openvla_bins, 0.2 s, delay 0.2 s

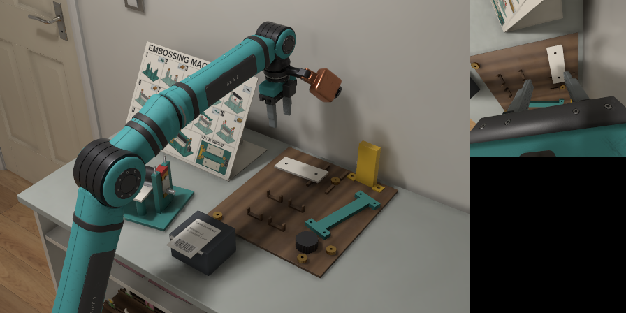R 122 -107 1735, 10 81 58, 59 -52 62, 59. Base. Camera 1117, -3 -81 -58

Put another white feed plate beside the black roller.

131 157 150 128 129 129 137 128 128 128
